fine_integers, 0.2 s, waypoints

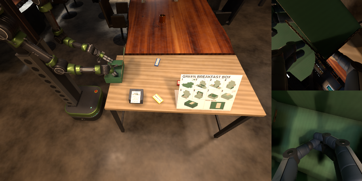R 594 -9 818, 31 27 -91, 39 -91 -14, 0, tips 0 -2 143, 12 2 144, -12 -3 141. L 538 110 878, 87 -30 -39, -8 69 -72, 52, tips 0 36 146, 12 -33 146, -12 -34 146. Base. Camera 938 -889 1817, -11 56 -82, 99 8 -7
59428,-936,81785,-28243,-5318,-5407,0,0,-150,14274,1151,150,14431,-1152,-292,14111,53807,10960,87781,-5657,19750,-7845,5217,0,3558,14575,1152,-3297,14645,-1151,-3441,14639,0,0,0

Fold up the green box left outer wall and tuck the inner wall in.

58762,-865,80558,-28302,-5351,-5236,0,0,1665,13227,1151,-1149,13666,-1152,-1354,13758,54247,10680,86895,-4404,21563,-6516,5110,0,3584,14583,1151,-3174,14645,-1151,-3465,14628,-8,-4,1
